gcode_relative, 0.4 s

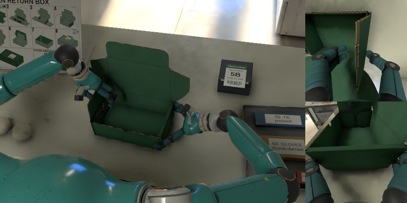R 518 -108 38, 4 92 -39, 100 -5 0, 126, tips 0 -91 134, 12 96 133, -12 87 137. L 529 107 104, 14 -29 -95, 12 95 -28, 46, tips 0 32 146, 12 -31 146, -12 -31 146. Base. Camera -245 -333 1061, 63 21 -75, 25 -97 -6

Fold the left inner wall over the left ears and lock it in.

T2 G91 G1 X2.0 Y32.4 Z4.6 A-2.9 B0.1 C-0.2 S44.8
